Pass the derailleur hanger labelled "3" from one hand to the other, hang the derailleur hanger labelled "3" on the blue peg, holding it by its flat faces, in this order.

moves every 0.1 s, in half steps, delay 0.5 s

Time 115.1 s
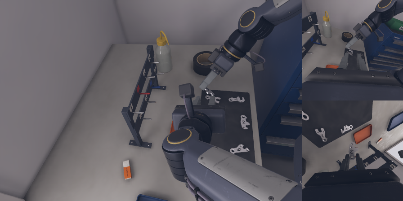C551 R524623360438577484462453420020e609520348 L522606334529542586595477479026e544537232

R478464507489514522500 L492504527510472480500
R481468507491514519500 L492504525509474481500
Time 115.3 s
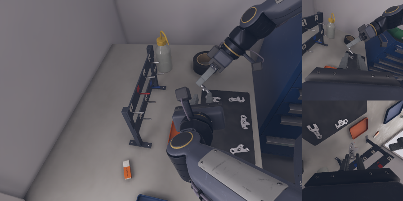C551 R521619361432571484462447424020e610520347 L520607338523537590594469489026e542538233

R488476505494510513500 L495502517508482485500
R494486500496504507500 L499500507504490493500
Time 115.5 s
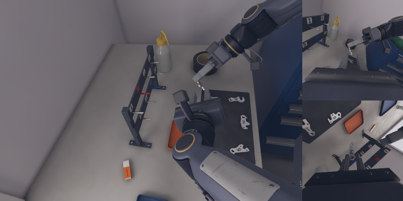C551 R518615362425565486462441429020e611520347 L519608341516532593592462497026e541540233

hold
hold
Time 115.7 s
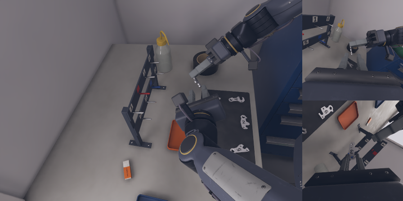C551 R515611363420558488463435434020e611520347 L518608344509527596589455505026e539542233

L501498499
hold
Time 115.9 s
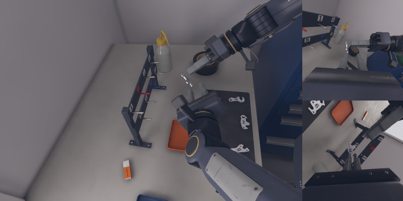C551 R514609364417554489464432437000e611520347 L518609346504525597586450509026e538543233

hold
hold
